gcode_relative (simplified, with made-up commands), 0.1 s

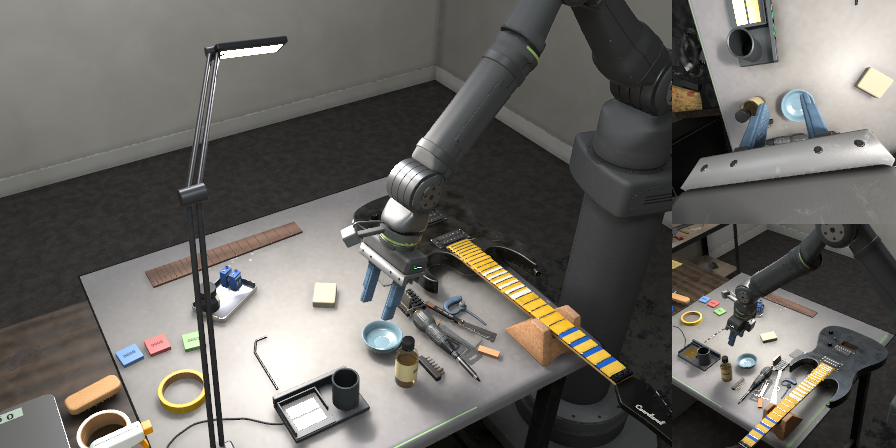R 636 261 130, 29 12 -95, 41 -91 1, 45. Camera 894 1127 967, -17 -79 -59, -98 22 -1

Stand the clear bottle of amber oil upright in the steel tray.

G91 G1 X-14.4 Y11.5 Z1.0 A-0.1 B0.4 C1.2 S45.5
